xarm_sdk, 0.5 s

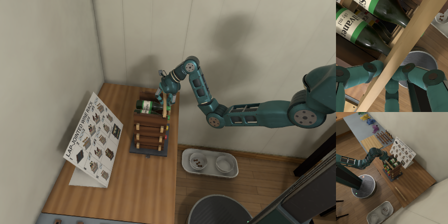R 565 189 341, 5 2 -100, -61 -79 -5, 6, tips 0 -21 152, 6 3 148, -5 3 149. Base. Camera 22 707 1026, 50 -50 -71, -63 -77 10
arm.set_servo_cartesian([565.1, 188.6, 341.2, -177.3, -1.7, -37.4])
arm.set_gripper_position(33)
arm.move_thumb(0.0, -21.1, 151.7)
arm.move_index(5.7, 3.3, 147.8)
arm.move_middle(-5.1, 2.9, 149.4)
base.move(0.0, 0.0, 0.0)

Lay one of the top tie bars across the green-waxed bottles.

arm.set_servo_cartesian([568.5, 183.9, 330.9, -177.7, 0.1, -40.5])
arm.set_gripper_position(174)
arm.move_thumb(0.0, 14.0, 128.7)
arm.move_index(-22.3, -12.7, 120.8)
arm.move_middle(26.8, -15.0, 117.4)
base.move(0.4, 0.0, 0.0)
